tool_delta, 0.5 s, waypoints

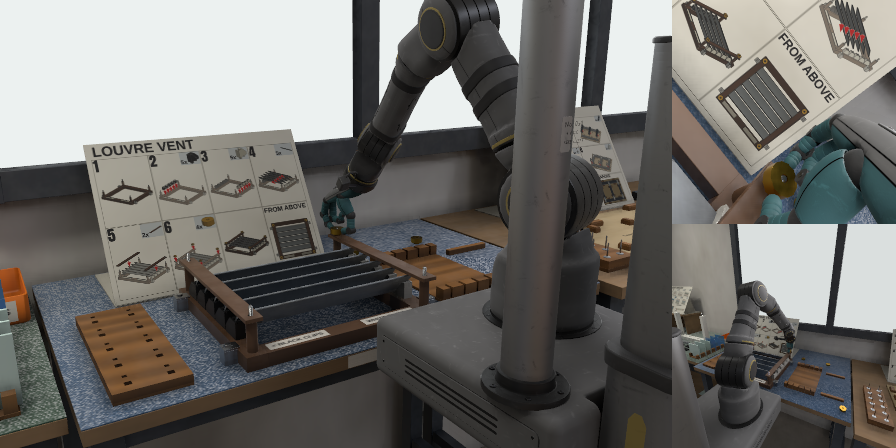R 0 343 1191, 0 100 0, -62 0 79, 16, tips 14 18 90, 14 58 91, 5 36 63. Base. Camera 421, 0 26 96, 100 1 0

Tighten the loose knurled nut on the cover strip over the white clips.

R501499500500500500484t502521492i503482491m500500497 B500500500
